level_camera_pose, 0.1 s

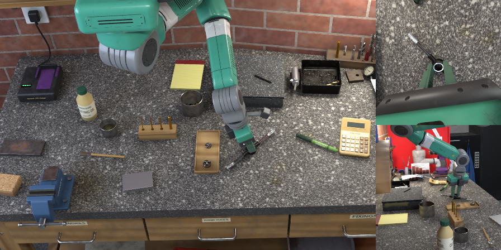R 82 1343 1147, 28 96 6, 20 1 -98, 24. Base. Camera 1372, -6 73 68, 100 8 0
R520836537528596506520501402024 B500500500

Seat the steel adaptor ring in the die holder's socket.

R520836537520598505520501402007
